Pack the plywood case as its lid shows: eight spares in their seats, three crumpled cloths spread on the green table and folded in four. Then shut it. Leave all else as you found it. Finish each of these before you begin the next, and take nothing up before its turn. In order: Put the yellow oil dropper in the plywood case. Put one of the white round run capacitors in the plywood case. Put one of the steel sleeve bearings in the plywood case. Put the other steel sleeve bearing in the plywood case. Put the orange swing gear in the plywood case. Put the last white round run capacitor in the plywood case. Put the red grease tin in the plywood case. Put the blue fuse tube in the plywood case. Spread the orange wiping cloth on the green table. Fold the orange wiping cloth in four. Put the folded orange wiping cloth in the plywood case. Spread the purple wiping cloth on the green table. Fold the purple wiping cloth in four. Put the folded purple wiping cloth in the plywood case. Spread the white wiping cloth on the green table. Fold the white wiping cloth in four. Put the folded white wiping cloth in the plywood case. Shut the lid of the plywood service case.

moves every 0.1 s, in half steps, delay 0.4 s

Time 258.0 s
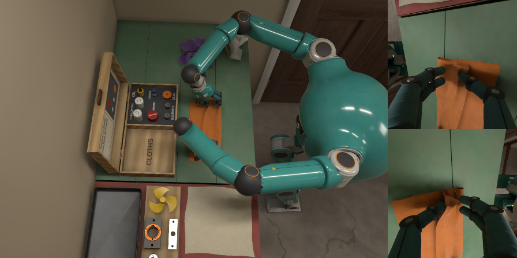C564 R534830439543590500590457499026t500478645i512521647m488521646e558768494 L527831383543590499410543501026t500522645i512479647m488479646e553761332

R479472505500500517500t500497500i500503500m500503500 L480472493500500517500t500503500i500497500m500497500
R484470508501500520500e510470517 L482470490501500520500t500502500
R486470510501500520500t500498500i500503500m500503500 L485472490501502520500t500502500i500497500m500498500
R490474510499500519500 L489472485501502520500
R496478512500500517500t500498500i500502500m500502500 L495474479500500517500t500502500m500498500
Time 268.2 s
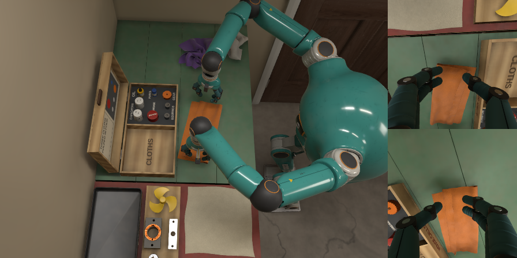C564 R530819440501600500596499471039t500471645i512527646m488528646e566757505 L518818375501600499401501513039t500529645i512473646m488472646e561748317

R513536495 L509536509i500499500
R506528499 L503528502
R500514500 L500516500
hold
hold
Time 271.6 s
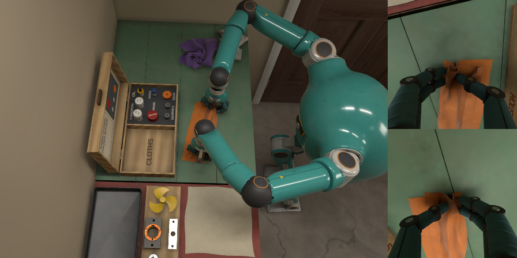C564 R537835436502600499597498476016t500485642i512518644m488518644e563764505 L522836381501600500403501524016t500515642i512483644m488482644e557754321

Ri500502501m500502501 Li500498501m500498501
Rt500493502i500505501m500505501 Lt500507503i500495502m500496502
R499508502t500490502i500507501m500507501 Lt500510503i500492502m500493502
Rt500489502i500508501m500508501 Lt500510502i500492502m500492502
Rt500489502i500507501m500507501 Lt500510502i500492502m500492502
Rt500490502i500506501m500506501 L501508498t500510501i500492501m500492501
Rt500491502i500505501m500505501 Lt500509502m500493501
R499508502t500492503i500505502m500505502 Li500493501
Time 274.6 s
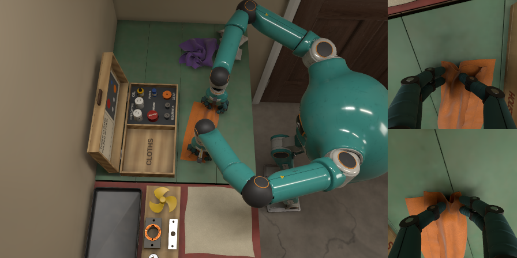C564 R537835436501600499597498476026t500478645i512522646m488522647e564764505 L522835382501600500403501524027t500522645i512478646m488477647e557754321

Rt500513495i500488496m500488496 Lt500483492i500514495m500515494
R500504500t500504499i500495499m500495499 L500504500t500494498i500507499m500507499
Rt500501501i500498501m500498501 Lt500499501i500502501m500502501
R500506500t500499502i500500501m500500501 L500506500t500501502i500500501m500500501
R500508500t500498502i500501501m500501501 L500508500t500502502i500499501m500499501
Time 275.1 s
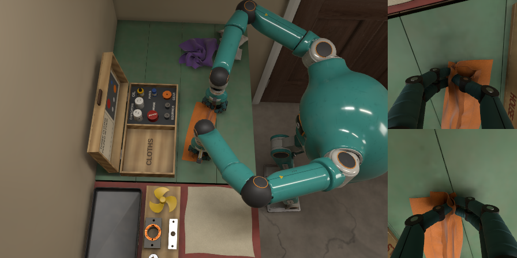C564 R537835436502600499597498476001t500492641i512510643m488510643e564764505 L522836381502600500403502524000t500506640i512490643m488491643e557755321

Rt500497502i500502501m500501501 Lt500503502i500498501m500498501
R500508500m500502501 Lt500503502i500498502
Rt500495503i500504502m500503502 Lt500506503i500496502m500496502
Rt500494503m500504502 Lt500507503i500496502m500496502
Ri500504502 Lt500507503i500495502m500495502
R499508502t500498501i500502501m500501501 L498508499t500503502i500497502m500497502
Rt500504499i500498499m500497499 Lt500497500i500502500m500502500
Rt500509497i500494498m500493498 L501508498t500490497i500507498m500508498
R500506500i500493498 L501508498t500489495i500509497m500509497
R500506500t500514493i500488496m500488495 Lt500486493i500511495m500512495
R500508500t500515492i500487495m500487494 Lt500488494i500510496m500510496
Rt500521487i500483492m500482491 Lt500482490i500515493m500515493
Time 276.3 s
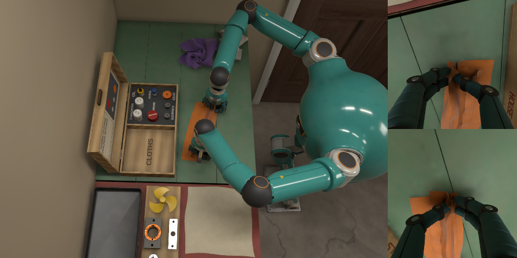C564 R537835436502600499597498476003t500491643i512511645m488511645e564764505 L522836382501600500403501524002t500509643i512489645m488490645e557755321

Rt500522487i500482492m500481491 Lt500481489i500516493m500516493
Rt500525485i500480490m500479490 Lt500477485i500520490m500520490
Rt500525484i500480490m500478489 Lt500476485i500521490m500521490
hold
Rt500525484 L498508499t500476485
Lt500476484m500521489
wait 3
R499496502 L498496499
R497482500 L498482499
R493466500502498501500t500525484i500480490 L496464499i500521489
R488456499i500481490m500479489 L493454500499498502500
R483452500500496500500i500481490 L488452499499494502500
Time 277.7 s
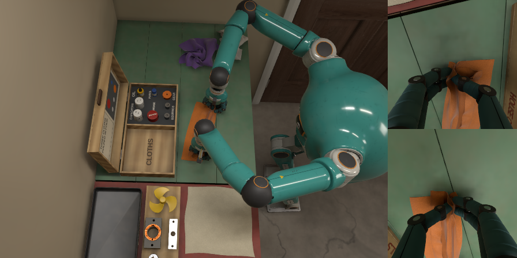C564 R537835436502600499597498476000t500493642i512508644m488509645e564764505 L522836381502600500403502524000t500506642i512491644m488492644e557755321

R478454499501492498500 L487454498500492500500
R477456498500492500500 L485456497500492500500
R475456497500492500500 L482456497500492500500
R476458500500492500500 L484456498498492499500
R474458499500492500500e499478487 L484456498500492500500
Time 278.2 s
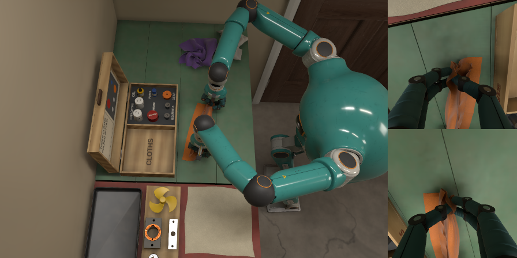C564 R534825436502600500598498479000t500494642i512507644m488508644e564760503 L520826381501600499402501521000t500506642i512491644m488492644e559750321

R474458499502492501500 L485456497500492500500
R472458498502494501500 L485458494500492500500
R470462498500494500500 L484460498500494500500
R467462499500492500500 L484464498500494500500
R467464499500492500500 L485466497500492500500
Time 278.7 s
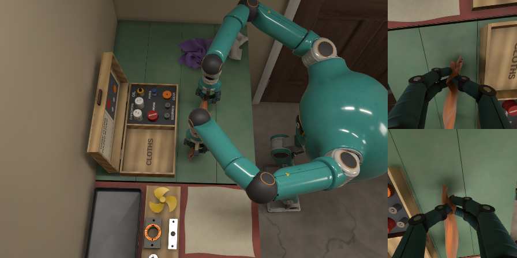C564 R527813436502600500599498486000t500494642i512506644m488508644e563755500 L516814380502600500401502514000t500506642i512491644m488493644e560746322

R467466499500492500500 L483466496500492500500e504482512
R465466497500492500500 L483464496500492500500
R465466497502492501500 L485466497499492502500
R472474498502494501500 L488474496499494502500
R481480496500496500500 L490480498500496500500
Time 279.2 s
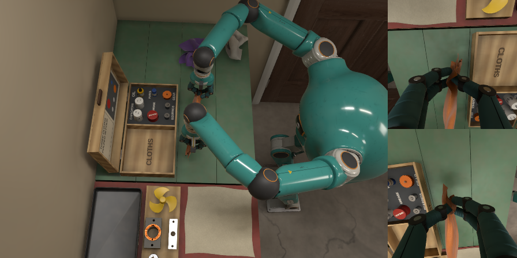C564 R519803435502600500600498493000t500494642i512506644m488508644e561752494 L511804379502600500400502507000t500505642i512492644m488493644e560743325

R490488500 L496490499
hold
hold
hold
hold
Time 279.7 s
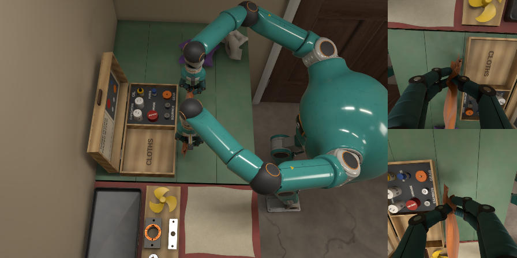C564 R511796435502600500600498499000t500494642i512506644m488508644e560750488 L508796379502600500400502502000t500505642i512492644m488493644e560740327

hold
hold
hold
hold
hold
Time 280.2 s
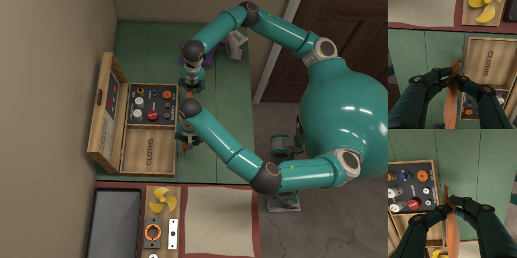C564 R511796435502600500600498499000t500494642i512506644m488508645e560750489 L508796379502600500400502502000t500505642i512492644m488493644e561740327

R513504499 L513504499
R528508498 L528506498
R543510498 L544508497
R550512501e516494533 L551512497
R555514502 L556514498
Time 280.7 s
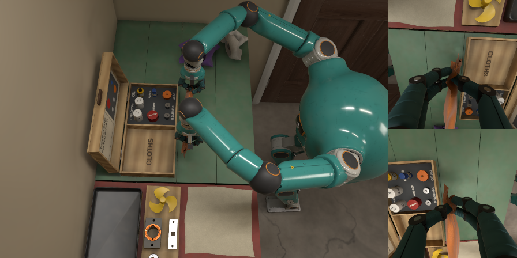C564 R512796435502600500600498499000t500494642i512506644m488508645e560751489 L508796379502600500400502502000t500505642i512492644m488493644e561740326

R554514499 L556512498
R554514499 L556512498
R554514499497500500500 L554514496
R554516499 L554516496
R553518501e512498521 L553520498e515494479
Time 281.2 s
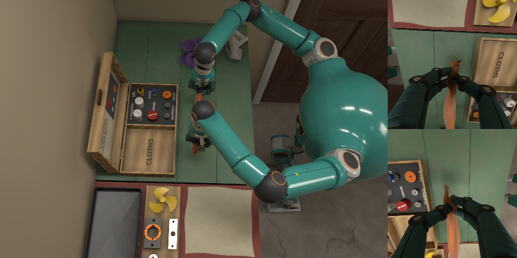C564 R524799435502600501600498499000t500494642i512506644m488508645e563750497 L521799378501600500400501502000t500505642i512492644m488492644e565739318

R550524498e512498518 L551524497
R546530498 L546530498
R533540501 L533540499
R516548502 L517548500
R496552499 L496552499
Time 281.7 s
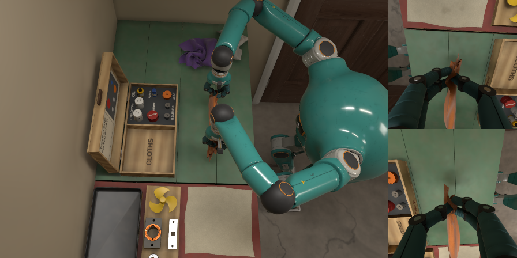C564 R539803435501600500600499499000t500494642i512506644m488508645e567750504 L535804378501600500400501502000t500505642i512492644m488492644e569738312

R478550499 L478550499
R467546501 L466546500
R461542504 L460540501e484518513
R456536503 L456534501e484516516
R453530501502500501500 L453530501e484518516
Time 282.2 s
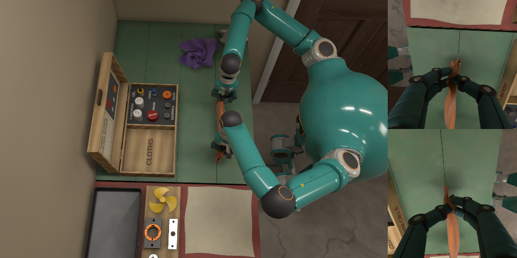C564 R543815435502600500600498499000t500494642i512506644m488508645e566756505 L540815378502600500400502502000t500505642i512492644m488492644e567743311

R448524500 L448524500e483522517
R446516501 L446516501e485518518
R444506502 L444506502e487510522
R446498504 L444498502
R449486503 L448486500
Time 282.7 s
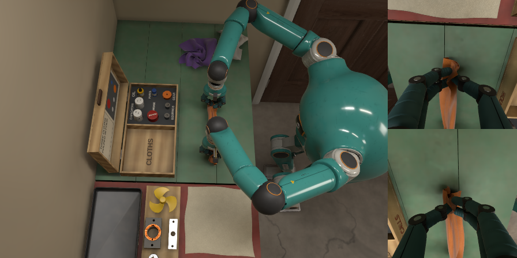C564 R532825435502600500600498499000t500494642i512506644m488508645e562762501 L529825378502600500400502502000t500505642i512492644m488492644e562748316

R452474503e491486474 L451474500
R458462500 L457464502
R463456501 L464456502
R470452501 L470452501
R476448500 L476448500
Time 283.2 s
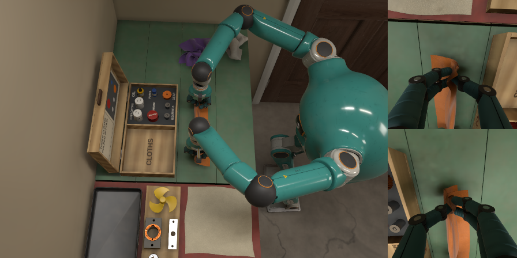C564 R517824435502600500600498499000t500494642i512506644m488508645e559762495 L514825378502600500400502502000t500505642i512492644m488492644e558750322

R480446501 L480446501
R482448502 L483448500
R484458501 L484458498
R490470500 L488470499
R496484499 L494484501
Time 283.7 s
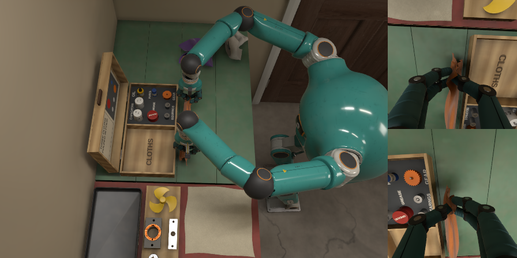C564 R509812435501600500600499499000t500494642i512506644m488508645e558757490 L506812378502600500400502502000t500505642i512492644m488492644e558747327

hold
hold
hold
hold
hold
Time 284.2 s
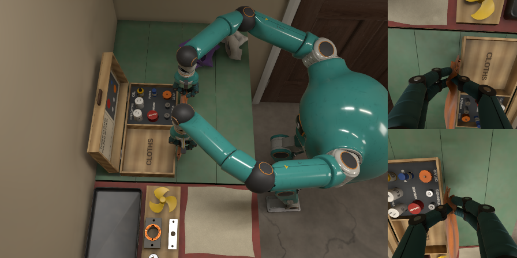C564 R506804435501600500600499499000t500494642i512506644m488508645e558755487 L503804378502600500400502502000t500505642i512492644m488492644e558745329

hold
hold
hold
hold
hold
